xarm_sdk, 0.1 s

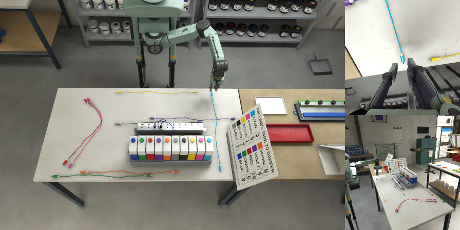R 569 395 101, -9 2 -100, -20 -98 0, 24. Base. Camera 1556 51 1434, -51 4 -86, 3 100 3
arm.set_servo_cartesian([568.9, 394.9, 100.8, 179.9, 5.3, -11.7])
arm.set_gripper_position(168)
base.move(0.0, 0.0, 0.0)

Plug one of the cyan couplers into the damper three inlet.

arm.set_servo_cartesian([568.9, 394.9, 98.8, 179.9, 5.3, -11.2])
base.move(0.0, 0.1, 0.0)
